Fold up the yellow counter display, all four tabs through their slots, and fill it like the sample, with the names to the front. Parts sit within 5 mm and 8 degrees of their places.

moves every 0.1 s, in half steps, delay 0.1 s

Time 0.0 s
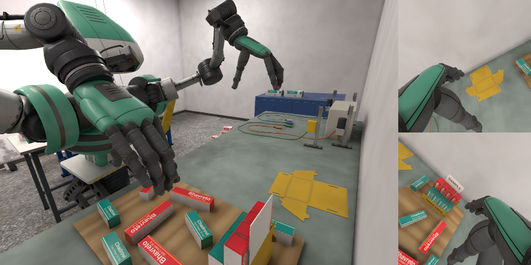C520 R477535316499600500586501449096t515488623i521606624m504606625r487607622l472604602e370487321 L540514389500600500414500551096t515512623i521394624m504394625r487393622l472396602e514506476

hold
B499502498
B496507494
B492515487
B488523480
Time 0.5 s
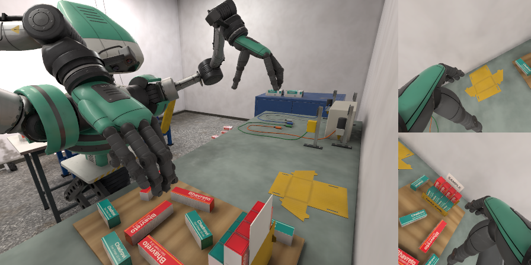C520 R475536317499600501585501448096t515488623i521606624m504606625r487607622l472604602e368487324 L540515388499600500415500552096t515512623i521394624m504394625r487393622l472396602e515506478

B484531474
R500496507 B481537469
B479542465
B477546461
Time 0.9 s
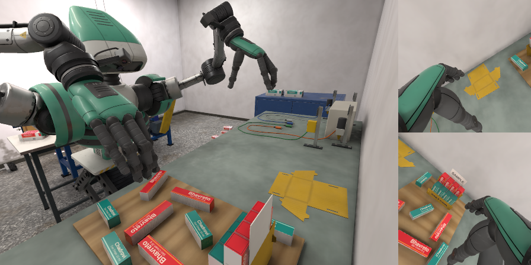C520 R466535328499600500580501441096t515488623i521606624m504606625r487607622l472604602e360487344 L537514394500600500419500559096t515512623i521394624m504394625r487393622l472396602e519506484

B476549458
B475550457
B475550457
B476549458
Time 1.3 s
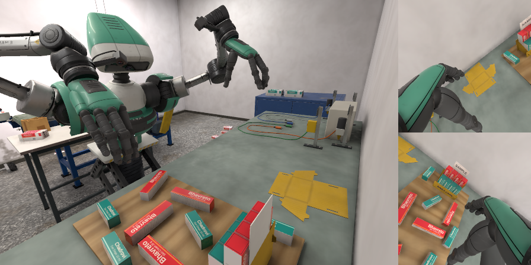C520 R455535344499600500573501431096t515488623i521606624m504606625r487607622l472604602e352487372 L533514401499600500427500568096t515512623i521394624m504394625r487393622l472396602e527506492

B477547460
L501500498 B479544463
B481539467
B484532472
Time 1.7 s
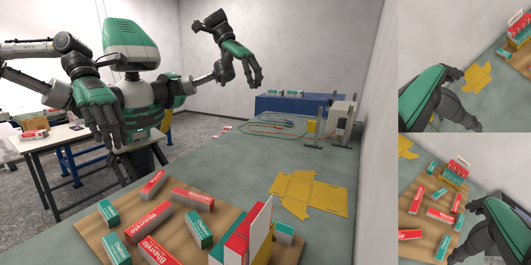C520 R447535360499600500565501424096t515488623i521606624m504606625r487607622l472604602e348487398 L531514408499600500435500576096t515512623i521394624m504394625r487393622l472396602e535506499

B486525478
B490518485
B494510491
hold
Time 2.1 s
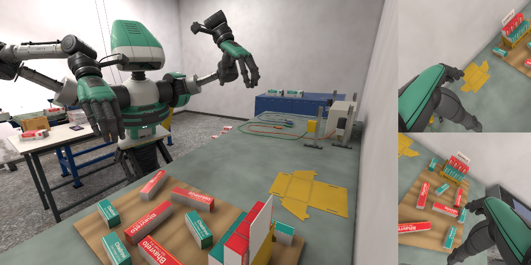C520 R444535367499600500561500421096t515488623i521606624m504606625r487607622l472604602e346487410 L530514411499600500439500579096t515512623i521394624m504394625r487393622l472396602e538506502

hold
hold
hold
hold
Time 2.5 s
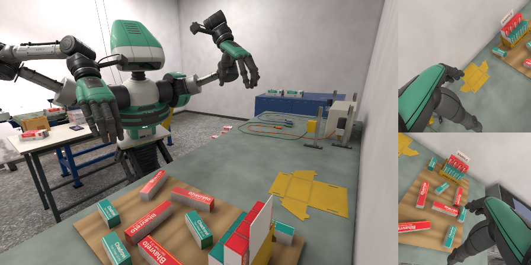C520 R444536366500600501561501421096t515488623i521606624m504606625r487607622l472604602e346487410 L530514410499600500439500579096t515512623i521394624m504394625r487393622l472396602e538506501

hold
Li499500500m500505500r500501500
Li497500500m500529496r500518501l500505503
Li496500500m501554477r501548490l503533506
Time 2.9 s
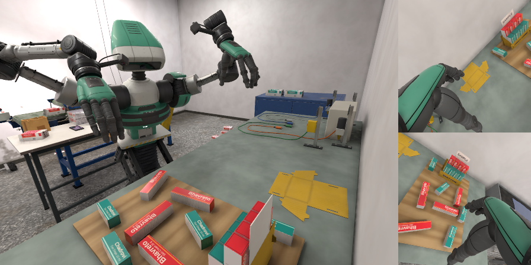C520 R444535366499600501561501421096t515488623i521606624m504606625r487607622l472604602e346487410 L530514410499600500439500579096t515512623i520394624m504403625r488398622l472396603e538506502

Li495500500m502553460r502563461l507560489
Lm502532455r502545449l507558460
Lr501518457l502531454
Lm500501489l501506469
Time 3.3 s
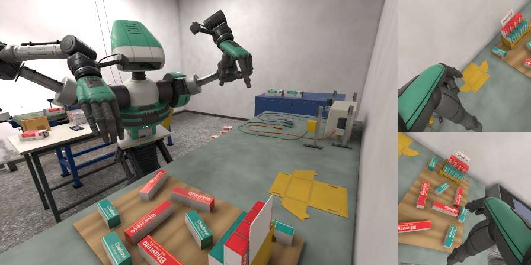C520 R444535366499600500561501421096t515488623i521606624m504606625r487607622l472604602e346487410 L530514410499600500439500579072t515512623i515395624m506456578r490460574l478463572e538506502

Lm500501496r501500494l501499491
Lr501500498l501500498
Lr500500498l501500498
Ri499500500m500496500
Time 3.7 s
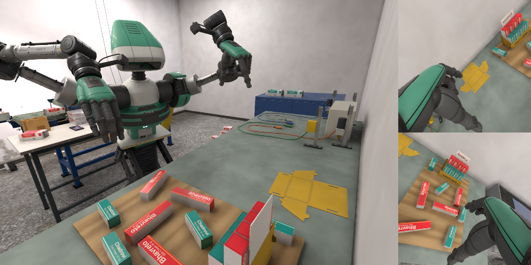C520 R444535366499600501561501421096t515488623i521606624m504606625r487607622l472604602e346487410 L530514410499600500439500579072t515512623i515395624m506457574r490460567l479462562e538506502

Ri497500500m500476497r500484501l500495502 Lr500500499
Ri496500500m501449480r500456492l502471507
Ri495500500m502445456r502438465l506442491
Rm502465456r503452448l507441463
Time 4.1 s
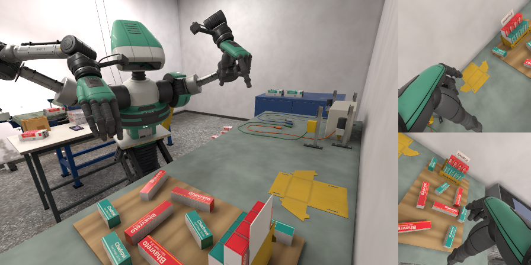C520 R444535366499600501561501421078t515488623i517605624m505556605r488562612l474573608e346487410 L530514410499600500439500579072t515512623i515395624m506457574r490460566l479461560e538506502

Rm501487473r503478457l505466455
Rl501492466
Rm500499495r500500495l500500489
Rr500500496l500501495
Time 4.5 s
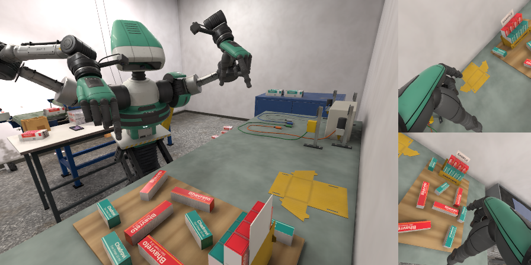C520 R444535366499600500561501421072t515488623i515605624m506543578r490540570l479538562e346487410 L530514410499600500439500579072t515512623i515395624m506457574r490460566l479461560e538506502

hold
hold
hold
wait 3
L509518492500512497500
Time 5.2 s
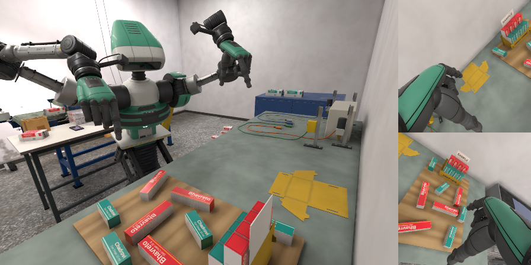C520 R444535366499600501561501421072t515488623i515605624m506544575r490540566l478539560e346487410 L530514410499600500439500579072t515512623i515395624m506457574r490460566l479461560e538506502

L519538482500524493500
L533562470501536488500
L542574461500546487500
L549588454499556484500
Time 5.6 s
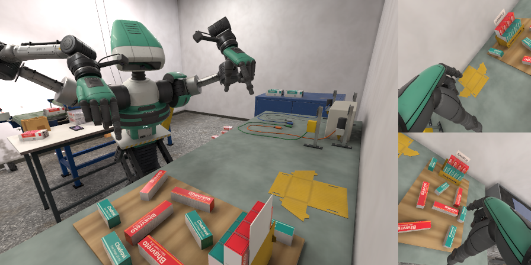C520 R444535366499600500561501421072t515488623i515605624m506544575r490540566l478539560e346487410 L534523406505600500455502589072t515512623i515395624m506457574r490460566l479461560e540513502

L553596452500560483500
L554602451500562483500e506550495
L556602449499562482500e501546486
L556602449498560483500e495548476
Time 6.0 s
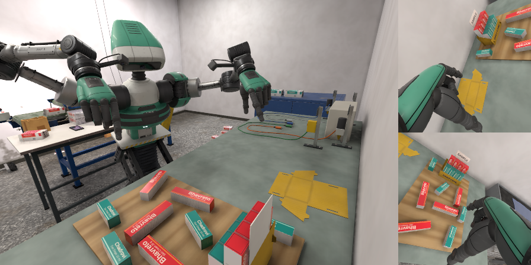C520 R444536366499600500561501421072t515488623i515605624m506544575r490540566l478539560e346488410 L546543396516599496496504600072t515512623i515395624m506457574r490460566l479461560e542524501

L553602450498558483500e488548466
L550606453499554484500e481548456
L549604454499550484500e474544445
L542596461498538489500e471538446
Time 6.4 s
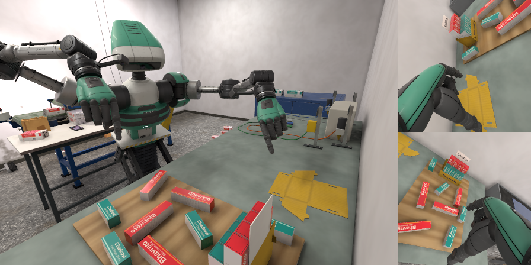C520 R444535366499600500561501421072t515488623i515605624m506544575r490540566l478539560e346487410 L557565386524596488536503593072t515512623i515395624m506457574r490460566l479461560e538533492

L532582471499526492500e470530453
L520562483
L512544491
L505526496498502499500
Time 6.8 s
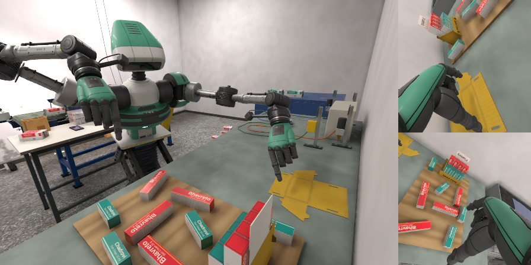C520 R444535366500600500561501421072t515488623i515605624m506544574r490540566l478539560e346488410 L563581380526595484550501587072t515512623i515395624m506457574r490460566l479461560e533538484

L501508498
hold
hold
hold
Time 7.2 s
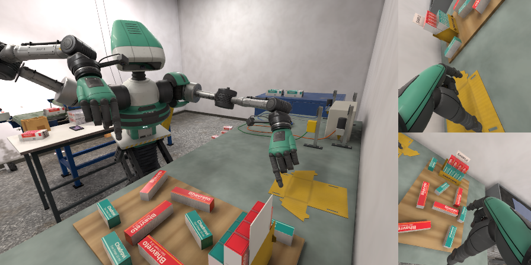C520 R444535366499600501561501421072t515488623i515605624m506544575r490540566l478539560e346488410 L563583380526595483551501586072t515512623i515395624m506457574r490460566l479461560e533539484

hold
hold
L500498500
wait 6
L499500502
L498506503
L500514507
L499524512500498500500
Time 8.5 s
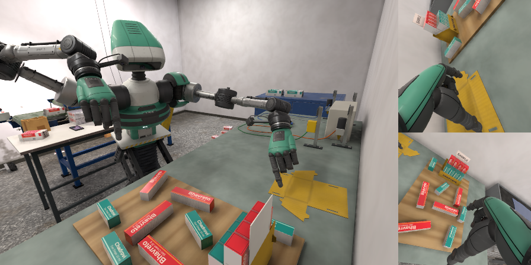C520 R444535366499600501561501421072t515488623i515605624m506544574r490540566l478539560e346488410 L563584380526595483551501586072t515512623i515395624m506457574r490460566l479461560e533539484

L499526512
L498526509
L500522507
L499518504
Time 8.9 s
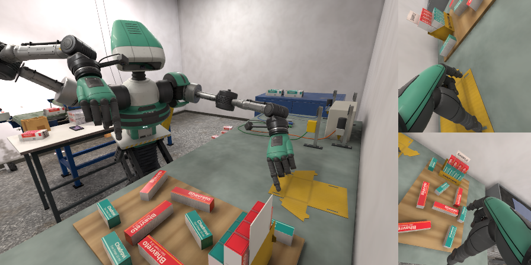C520 R444535366499600501561501421072t515488623i515605624m506544574r490540566l478539560e346488410 L562589382526595484550501587072t515512623i515395624m506457574r490460566l479461560e534542487

L499514502
hold
L500508500
hold
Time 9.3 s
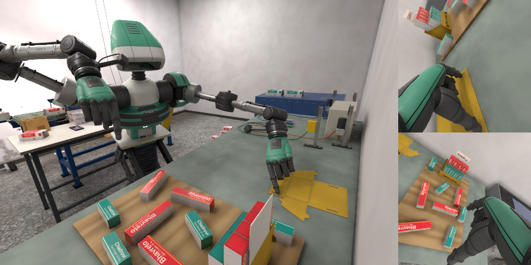C520 R444535367500600500561501421072t515488623i515605624m506544574r490540566l478539560e346487410 L562590383527595484550501587072t514513623i515395624m506457574r490460566l479461560e534543487

Lt502498501
L502506501
Lt503498501i501500500
Lt503498501
hold
Lt503497501i501500500
L500508500
L498510503502498501500
L489510512
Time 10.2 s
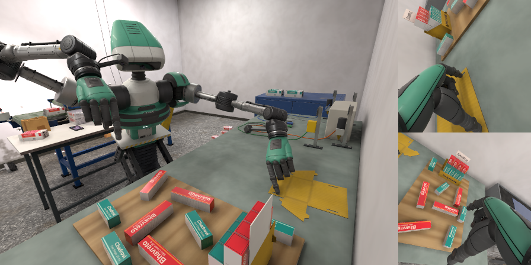C520 R444535367500600500561501421072t515488623i515605624m506544574r490540566l478539560e346488410 L562590383527595484549501587073t514513623i515394623m506457574r490460566l479461560e534543487

L476512522t504497501i501502500
L461514536t506497501i502503501
L448518546502502501500i502505502
L436522559504502505500t507497502i502507503
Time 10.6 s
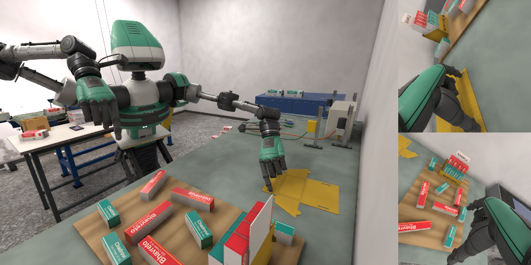C520 R444535367500600501561501421072t515488623i515605624m506544574r490540566l478539560e346488410 L555590388528595484549501587073t512513622i514393623m506457574r490460566l479461560e539544497

L427526568507502508500t508497502i502509503
L423530572509502512500t509496502i503510503
L422534574510504513500t510495502i504510503
L421536576513504512500t511495502i506510503
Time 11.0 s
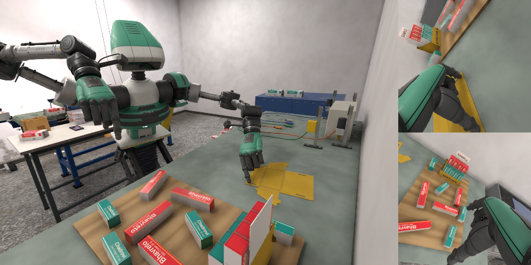C520 R443535367500600500561501421072t515488623i515605624m506544575r490540566l478539560e346487410 L540590401523596485551502586072t510514622i512396623m506457574r490460566l479461560e543546511

L418536576513504512500t514494502i507511503
L417534577514504515500t516493503i507512504
L416534579514506515500t517493503i508512504
L414532581515506516500t518493503i509512504
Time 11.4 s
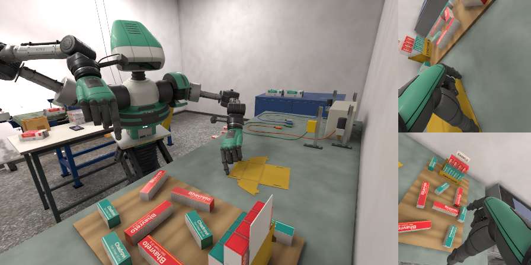C520 R444535367500600501561501421072t515488623i515605624m506544574r490540566l478539560e346488410 L525590415516598488553502585072t508514622i512397624m506457574r490460566l479461560e544546522

L414530581515506516500t520493503
L414528581515506516500t520492503i509512504
L416526579515506516500t520492503
L423522572514504515500t519491502i508512503
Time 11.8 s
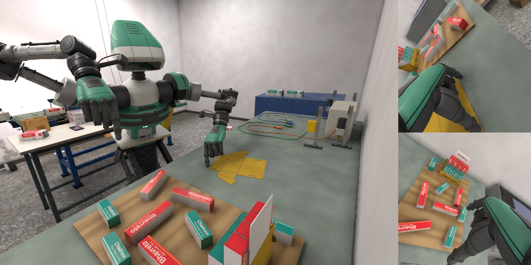C520 R444535366500600501561501421072t515488623i515605624m506544575r490540566l478539560e346488410 L509590429507600494555501583071t514513623i515398625m506457574r490460566l479461560e544545532

L434520561512504514500
L450518547510504510500i506510502
L462516537t508493502i504508502
L478516523506502505500t505494502i504507502
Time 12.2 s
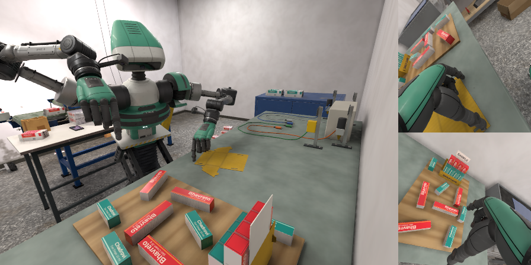C520 R444535366500600501561501421072t515488623i515605624m506544574r490540566l478539560e346488410 L499589438501600498557501582066t525510623i519402626m506457574r490460566l479461560e543544536

Lt503495502
Lt501496501i502506501
Lt500497501i500506501
Lt498498501i500505501
Lt497498501i500505501
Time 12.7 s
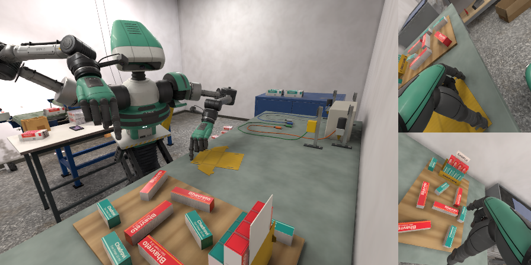C520 R444535367500600500561501421072t515488623i515605624m506544574r490540566l478539560e346488410 L497589440499600499557501582066t527510624i519403626m506457574r490460566l479461560e543544537

Lt496498501
Lt494499501
Lt493499500i500504500
Lt493499500
Lt489499500i499503501
Lt488499500i499505501
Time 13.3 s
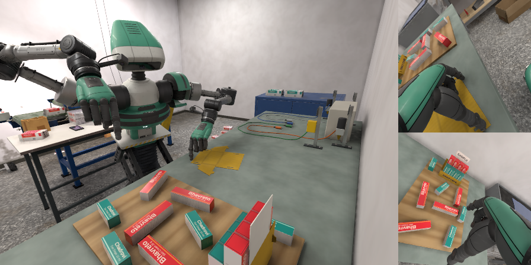C520 R443535367500600500561501421072t515488623i515605624m506544575r490540566l478539560e346488410 L497589440499600499557501582066t523511623i517403626m506457574r490460566l479461560e543544537

Lt488499500
Lt492498500i500504501
hold
L501500498500500500500i499505501
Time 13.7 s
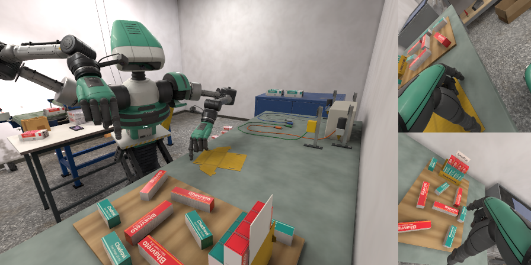C520 R443535367500600500561501421072t515488623i515605624m506544574r490540566l478539560e346488410 L497589440499600498557502582068t511513622i516403626m506457574r490460566l479461560e543544537

L503498500503500500500t500497501i499504501
L504498498504500498500t501497501i499503500
L503494500t503498501i500495499
L502488501t504500500i500493498
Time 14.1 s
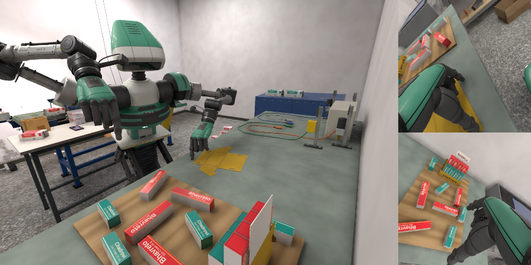C520 R444535366499600501561501421072t515488623i515605624m506544574r490540566l478539560e346488410 L497589440499600500557500582064t510510623i515406627m506457574r490460566l479461560e543544536

L500480500t504502500i500491498
L512478497500496500500i500493498
L542478484500482500500
L578484473500468500500
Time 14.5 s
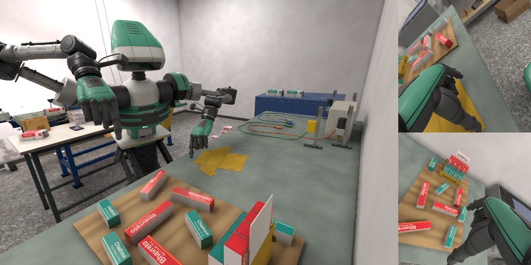C520 R444535366500600500561501421072t515488623i515605624m506544574r490540566l478539560e346488410 L499585439500600500555500583070t515512623i515396624m506457574r490460566l479461560e543543537

L604492465500456500500
L613500463500452500500
L602502464500456500500
L583502470498466499500
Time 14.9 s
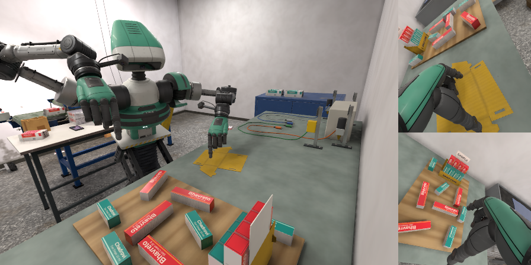C520 R444535366499600500561501421072t515488623i515605624m506544574r490540566l478539560e346488410 L520584432499600500528500596070t515512623i515396624m506457574r490460566l479461560e543542537

L564500478498476499500
L544500485498486499500
L520500493500494500500
hold
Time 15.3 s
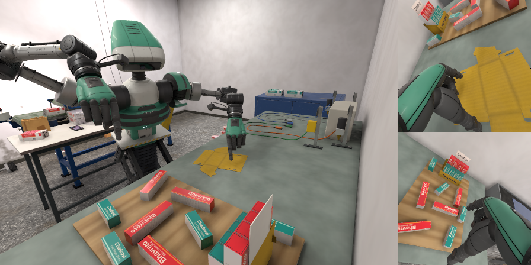C520 R444535366499600500561501421072t515488623i515605624m506544574r490540566l478539560e346488410 L532584428499600500513500599070t515512623i515396624m506457574r490460566l479461560e544543535

hold
hold
hold
R500498500 L499498502
R499488502e499488502 L499488502e497492500
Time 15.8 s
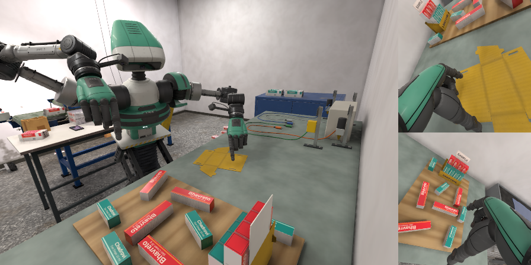C520 R444535366499600501561501421072t515488623i515605624m506544575r490540566l478539560e346488410 L532584428499600500513500599070t515512623i515396624m506457574r490460566l479461560e544543535

R498472503e498472506 L500470500498500499500e493488500
R498454503498500499500e498454509 L500454500e490480500
R498446503e500446510 L498448503e488476499
R499444502e502444511 L499444502e488470496
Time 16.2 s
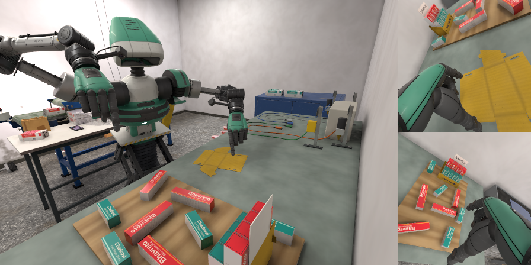C520 R443527367500600500561500421072t515488623i515605624m506544574r490540566l478539560e346480412 L532575428500600499513501599070t515512623i515396624m506457574r490460566l479461560e542539535

R500452500e502448507 L500454500e490472497
R501458498e502450507 L501460498e490472497
R501460498e502452507 L500460500e488470499
R500462500e501452506 L500460500e490468497
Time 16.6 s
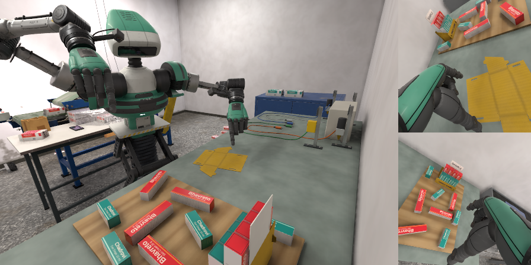C520 R443517367500600500561500421072t515488623i515605624m506544574r490540566l478539560e347469414 L532566428500600499513501599070t515512623i515396624m506457574r490460566l479461560e540533534

R500458500e502452504 L500458500e490468497
R500458500e502450504 L500458500e490468497
R501458498e502450504 L498458499e490468497
R501458498e502452504 L500460500e488470496
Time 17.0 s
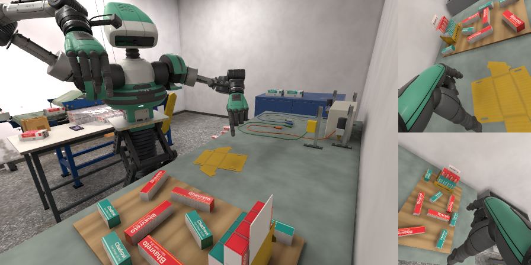C520 R443509367500600500561500421072t515488623i515605624m506544574r490540566l478539560e347459415 L532557428500600499513501599070t515512623i515396624m506457574r490460566l479461560e537526534

R501464498e503454502 L500464500e488474496
R501476498e503458500 L500478500e487480498
R500492497502500501500 Le490494497
R500500500
